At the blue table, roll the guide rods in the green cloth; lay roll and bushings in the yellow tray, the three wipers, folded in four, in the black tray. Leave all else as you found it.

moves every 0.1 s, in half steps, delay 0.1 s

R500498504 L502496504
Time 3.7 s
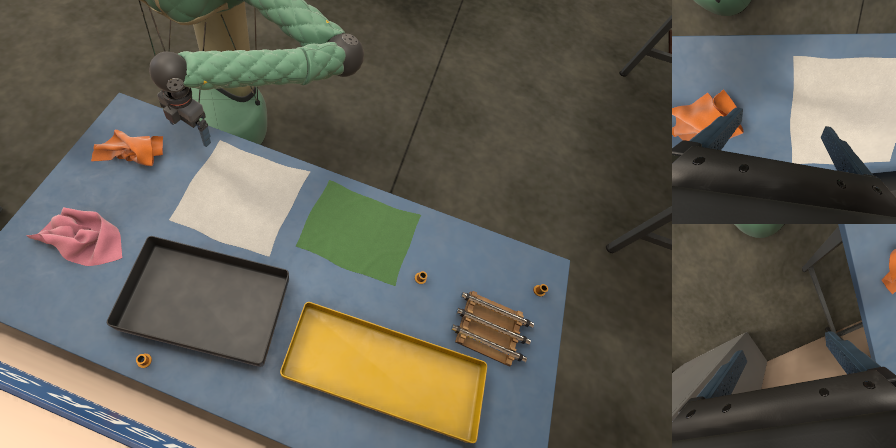C563 R281723477500600500582500443110e208684580 L421743436500600500583500444110e525719499

hold
B500503500
B500506501
R502496500 B499508501
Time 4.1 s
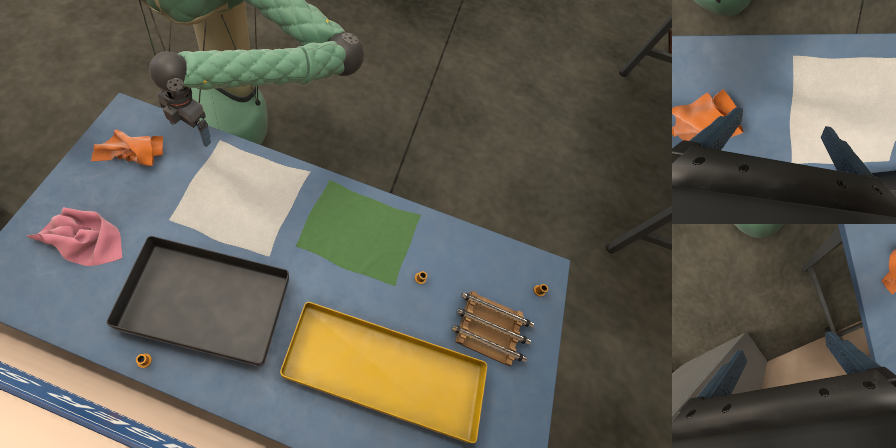C563 R281723477500600500582500443110e209684579 L421743436500600500583500444110e526719499

B499511502
L504498506 B499514502
B499517502
B499520503
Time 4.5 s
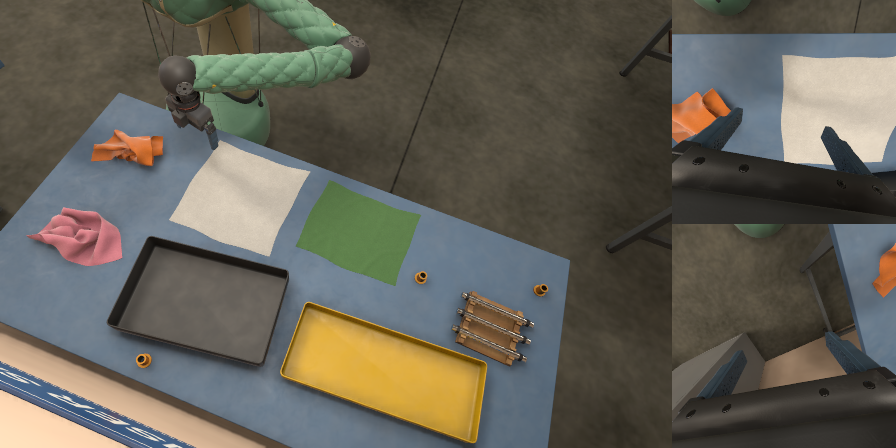C563 R287723473500600500583500444110e213683576 L427743433500600500583500444110e530720498

B499523503
B499526504
B498528504
B498530504
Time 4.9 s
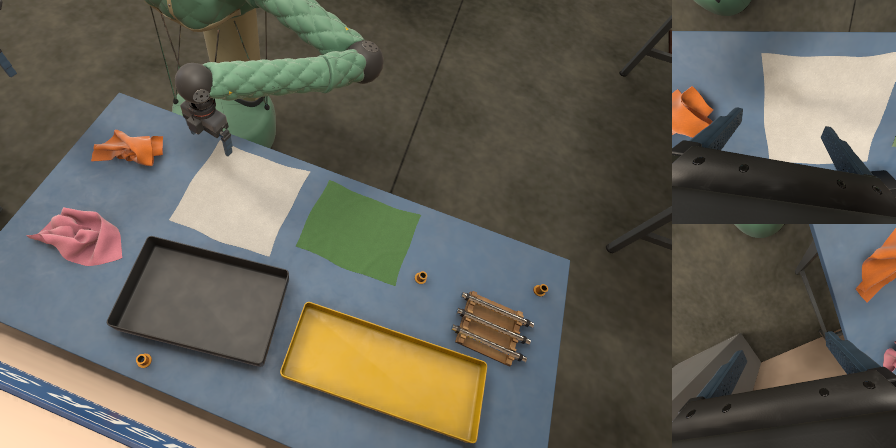C563 R297723467500600500583500445110e222684569 L437743428500600500584500445110e540720494

B498533505
B498534505
L502496506 B498537505
B497540506
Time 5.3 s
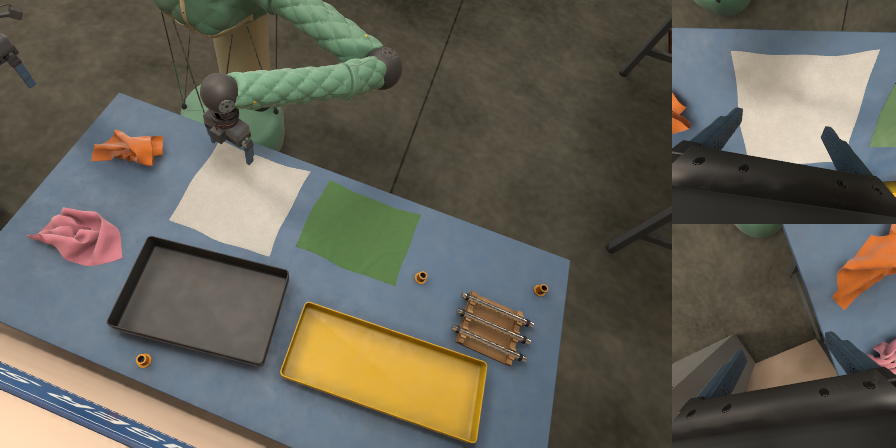C563 R312723459500600500584500446110e234684560 L452743422500600500584500446110e553720489

B497542506
B498543506
B497545507
B497547507
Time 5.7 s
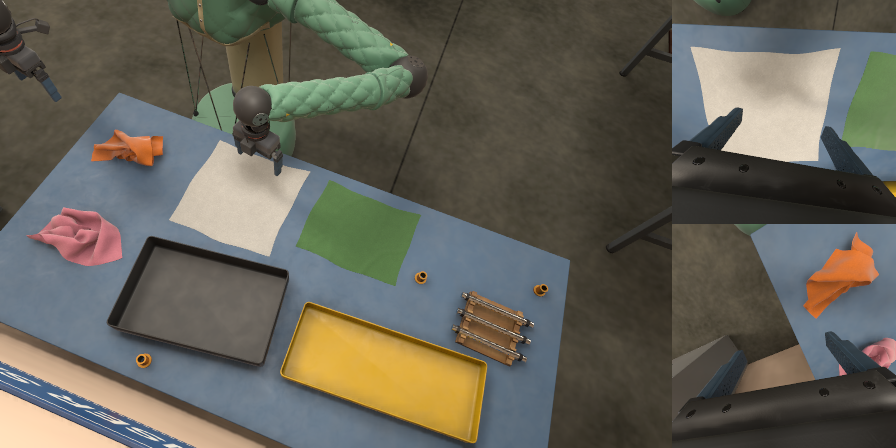C563 R331723448500600500585500447110e251684548 L472743414500600500585500448110e571720483

B497549507
B497549507
B497551507
B497553507
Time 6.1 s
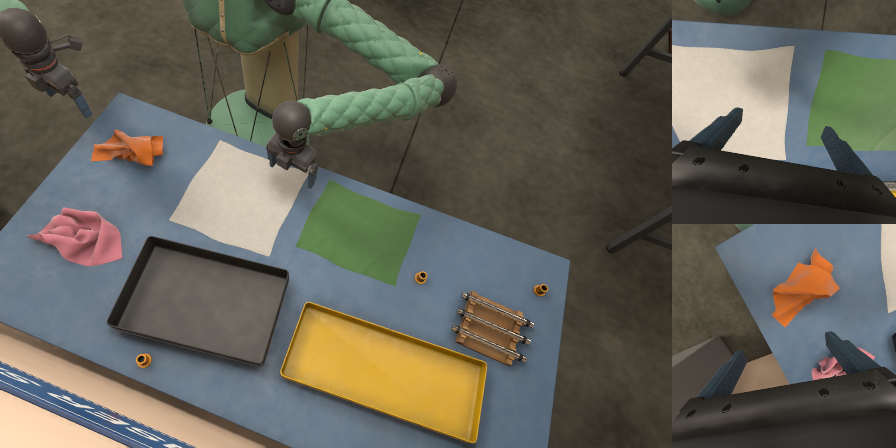C563 R353723436500600500586500449110e271684535 L495743405500600500586500449110e592720477

B496554508
B496555508
B496557508
B497556508
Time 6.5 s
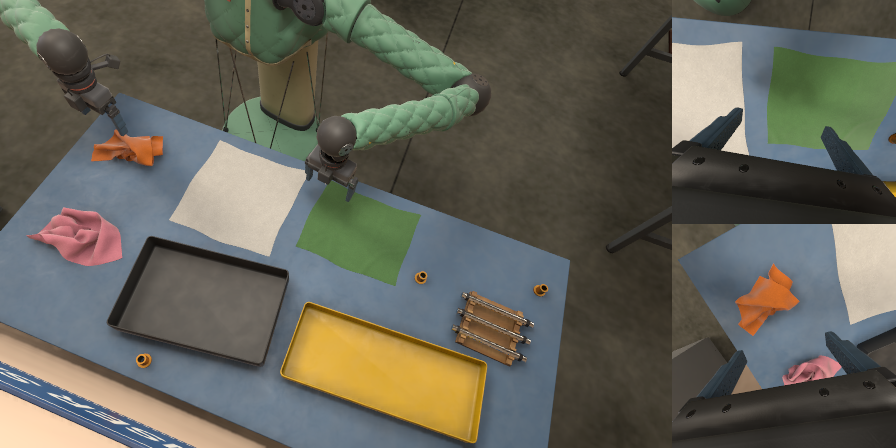C563 R377723424500600500587500451110e293684521 L520743396500600500587500451110e616720469

B497557509
B496557508
B496558508
B496558508
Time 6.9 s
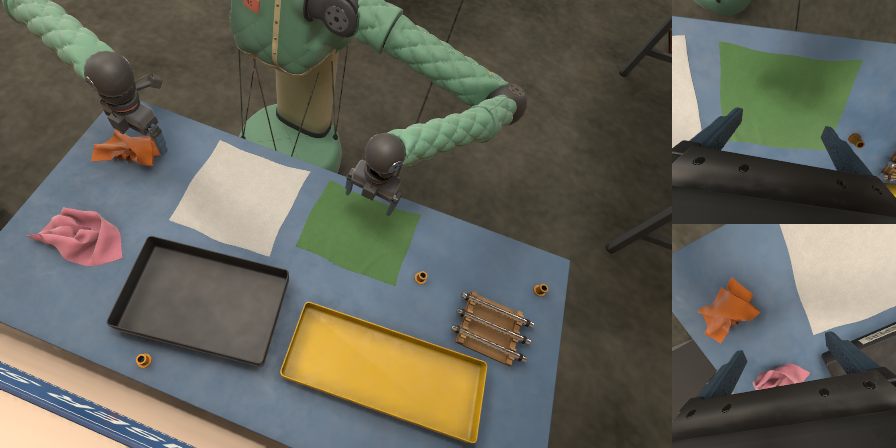C563 R403723411500600500588500453110e316684506 L546743387500600500589500454110e640719463

B496559509
B497558508
B497558508
B496557508
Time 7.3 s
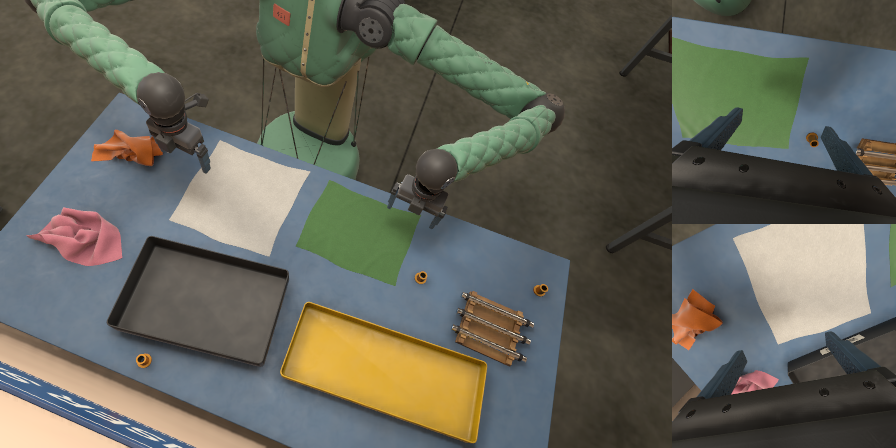C563 R431723399500600500589500455110e341684492 L574743378500600500590500456110e666720456

B496557508
B496556508
B496555508
B497555508
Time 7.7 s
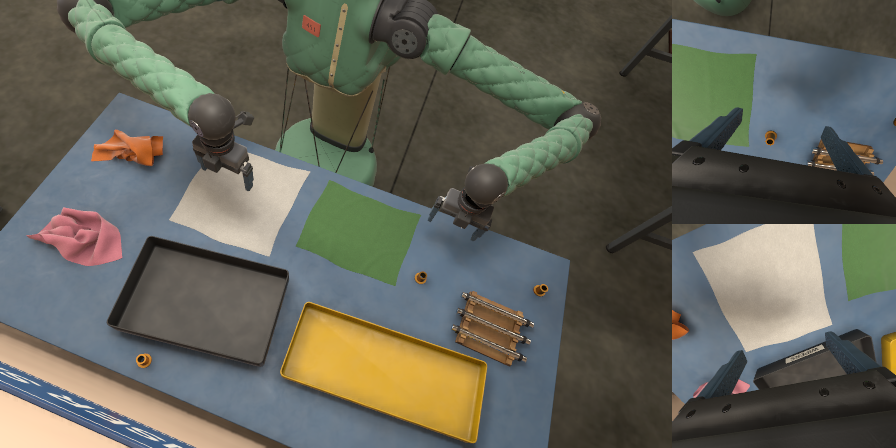C563 R457723388500600500591500457110e365684479 L601743371500600500591500458110e691720451

B497554508
B497553508
B497550507
B497548507
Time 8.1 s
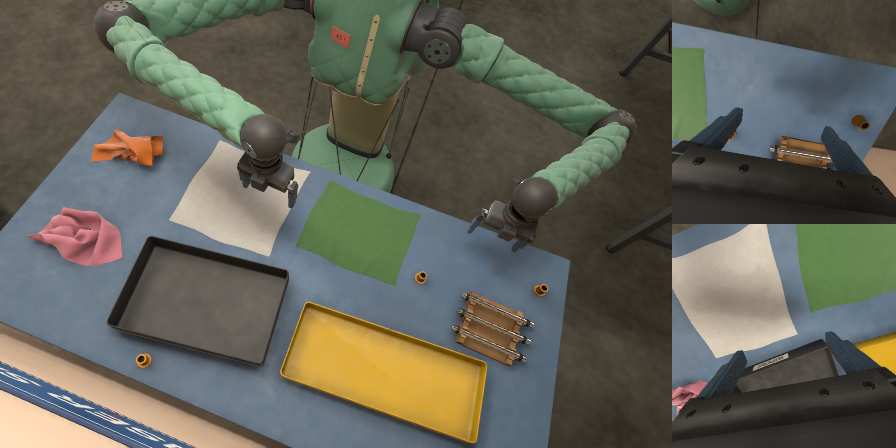C563 R482723378500600500591500460110e389684466 L627744364500600500592500460110e715719446

B497548507
B497545506
B497545506
B497542506
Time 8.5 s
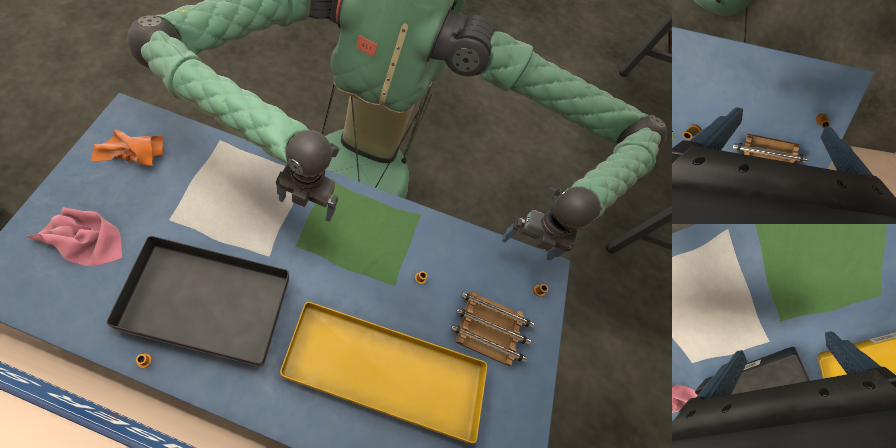C563 R504723370500600500592500461110e410684457 L649743359500600500592500462110e736719443

B497541506
B498538506
B498536505
B498533504
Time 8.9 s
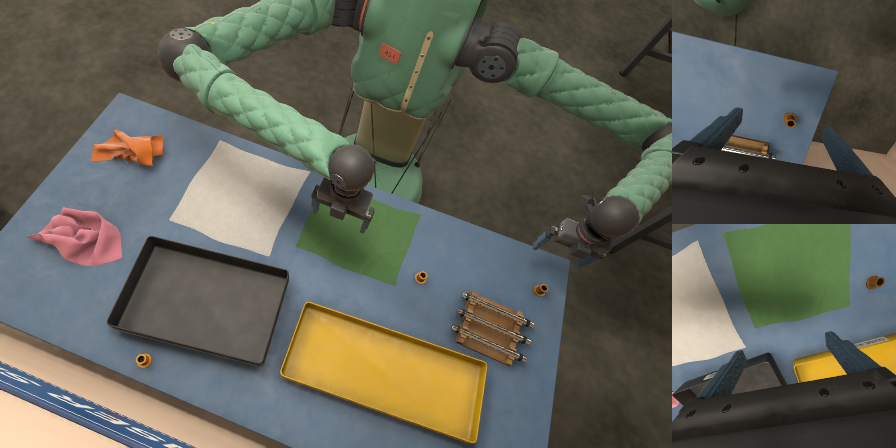C563 R524723363500600500593500463110e428684448 L669743355500600500593500463110e755719440

B498530504
B498528504
B498526504
B499523503
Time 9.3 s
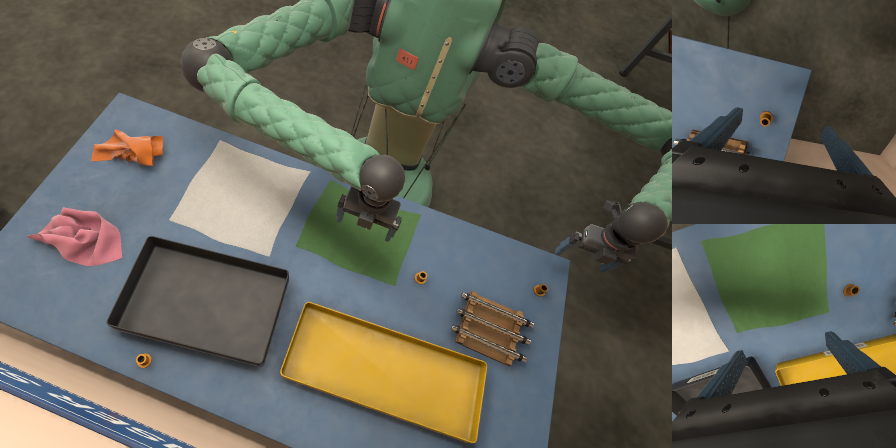C563 R538723358500600500593500464110e442684442 L683743352500600500594500465110e769719438

B499520503
B499518503
B499515502
B499513502
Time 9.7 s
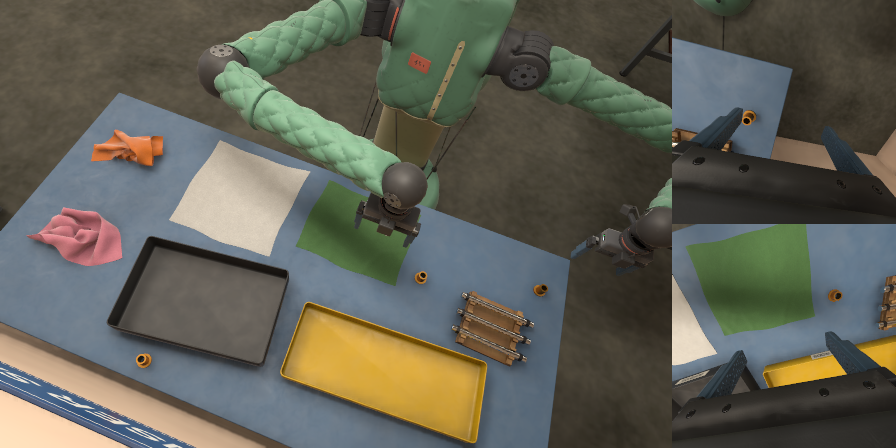C563 R547723355500600500594500465110e451684438 L693743350500600500594500465110e778719437

B500510501
B500506501
B500503501
hold
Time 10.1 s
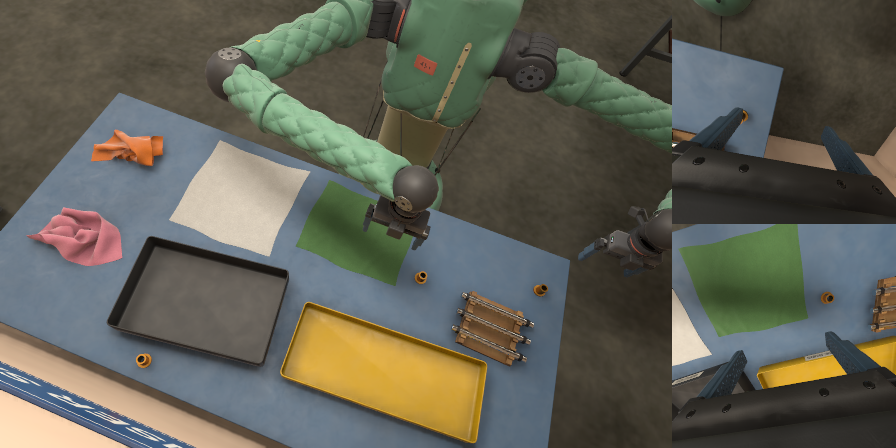C563 R552723354500600500594500465110e456684436 L697743349500600500594500466110e783719436

R498496504
hold
hold
R494500508500500500460 L496498502500504500460e506438502
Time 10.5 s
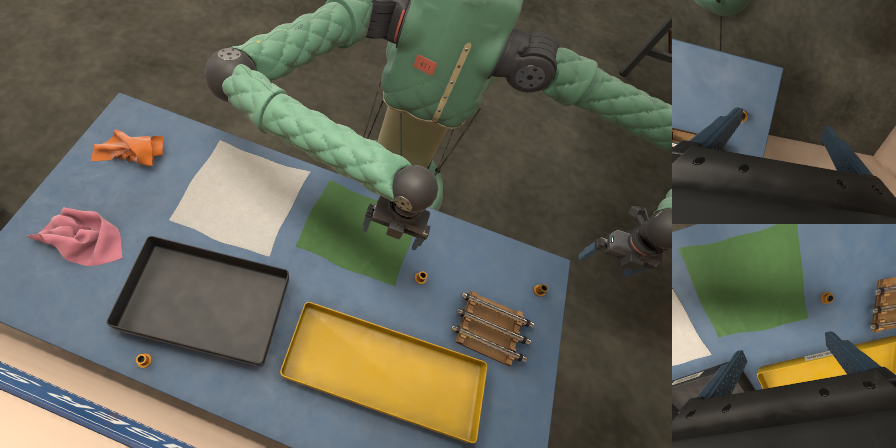C563 R552723354500600500594500465110e456684436 L697743349500600500594500466110e783719436

R486502516500500500460 L490500502500510500460e506394500
R476502524500500500460 L480498500500516500460e500338500
R472506530500500500460 L470502496500520500500
R470504532500500500468 L468496490498524500500
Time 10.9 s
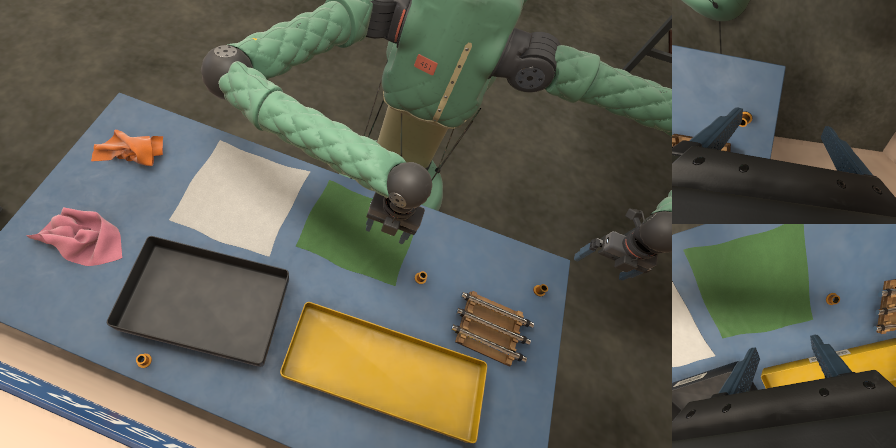C563 R547725358500600500594500465053e452685439 L693744348501600501590500456110e783693436

R466508538 L460500489498528502500
R463512542 L456506487500532502500
R459510543 L454504487500532502460
R457512545 L452504487498532502465
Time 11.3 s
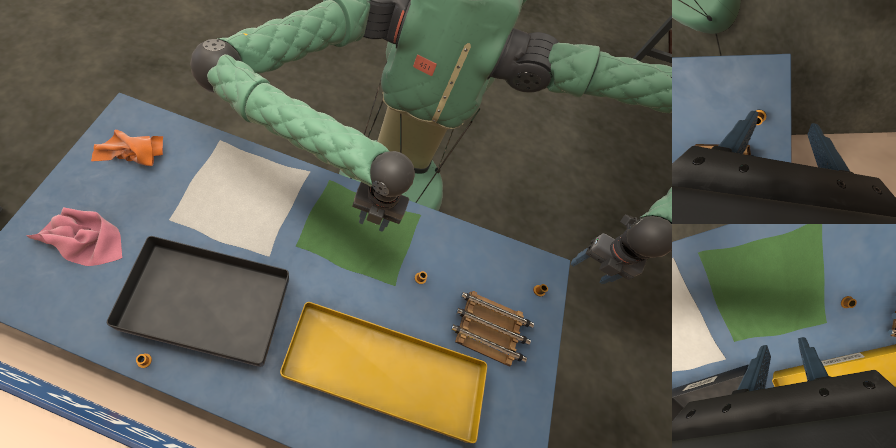C563 R541727365500600500594500465040e446686445 L685746345500600501580500439061e778677432

R457512545e465512540 L452504487498534500500
R457510543e467510540 L452504487500534500500
R457510543e469510540 L452504485500532500500
R459512543500498500500 L454506485500532500500
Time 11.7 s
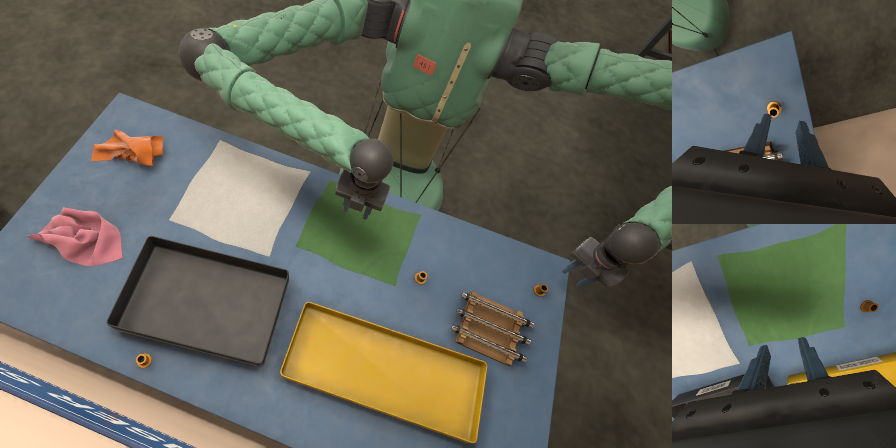C563 R531730374500600500594500465040e438688455 L675747341500600500562500422036e769665424

R459510543 L454504487500534502500
R459510543 L454504487500532502500
R459510545 L454504485498532502500
R457510545 L452504485498532500500
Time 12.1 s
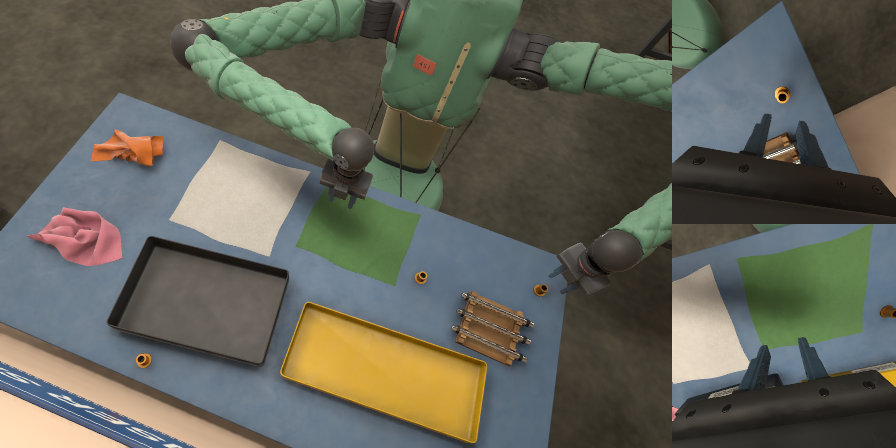C563 R523733382500600500594500466040e430691465 L665749338500600501541501409036e761658415

R457512543 L454506487500534500500
R457512543 L452504487500534500500
R457512545e475510552 L452504485498534500500
R459510545 L454504485498532500500
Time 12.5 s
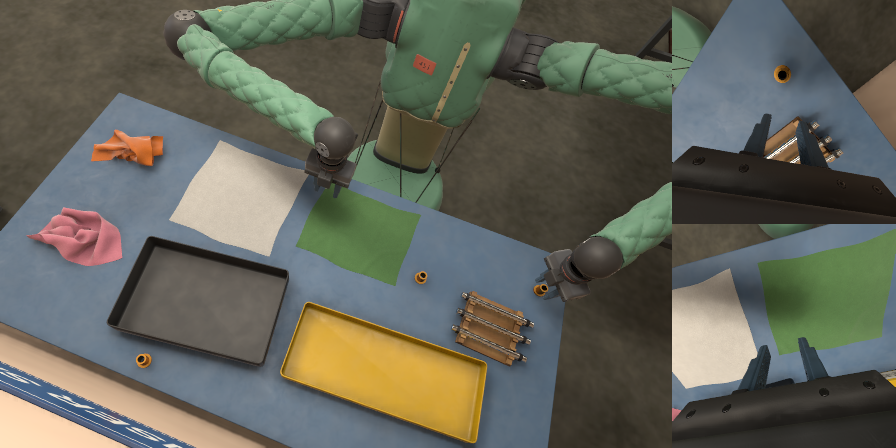C563 R513736391500600500594500466040e424694477 L655751334500600500517500402036e752654407

R459510543 L454504487500532502500e443480457
R457512545 L452506487500532502500
R457512543 L454504485500532500500
R457512543 L454506485500534500500
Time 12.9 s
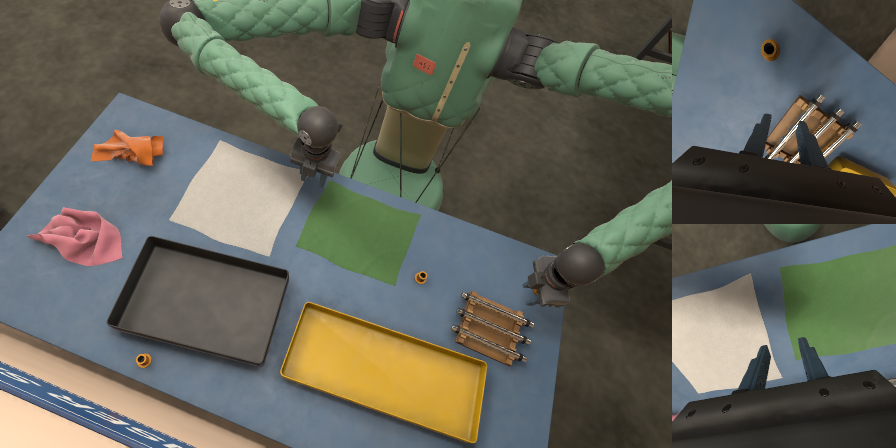C563 R505739400500600500594500466040e419695489 L645753330500600500494500400036e742650400

R457510543 L452504485500534500500
R461510544 L456504487498530500500
R468508536 L464504490498526500500
R474506530 L472502492500522502500
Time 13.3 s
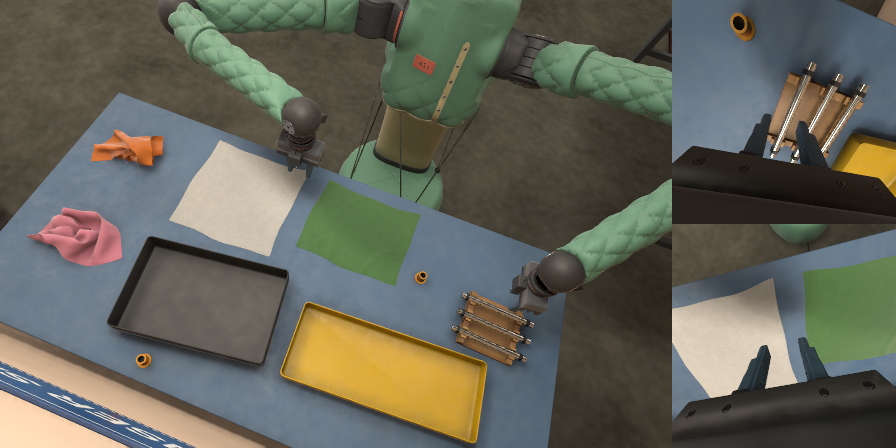C563 R496741409500600500594500466040e415698502 L635754327500600500470500405036e733649393

R484502520 L482500494500514502500
R492500512 L490498498500508500500
L496498500
hold
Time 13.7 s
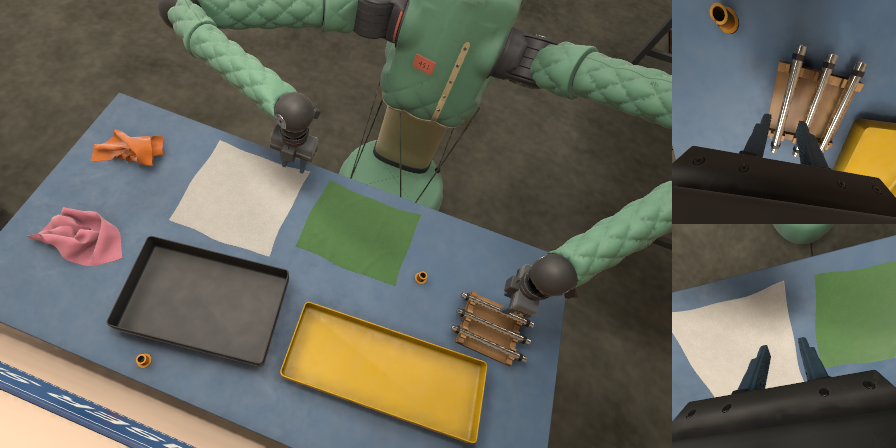C563 R493742412500600500594500466040e413700509 L632755326500600501461501408036e729650391

hold
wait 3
R502494504 L502496504
L504494504
hold
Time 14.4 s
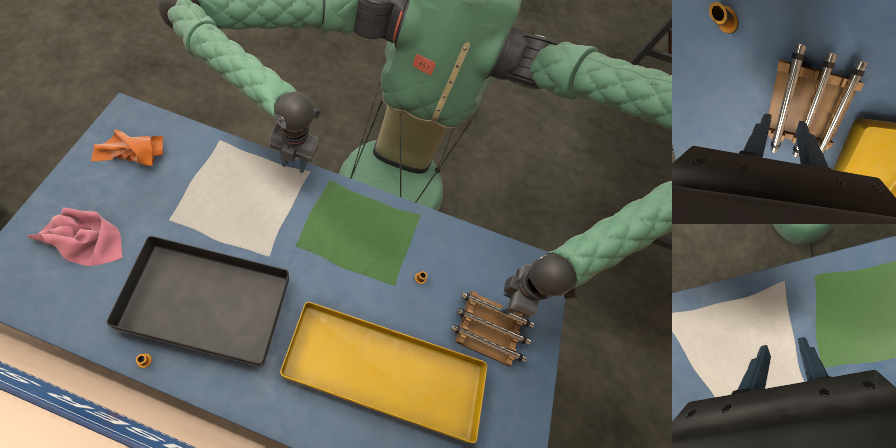C563 R493742412500600500594500466040e413699509 L632755326500600501461501408036e729650390

hold
L500498502
hold
L500504502
L500510502
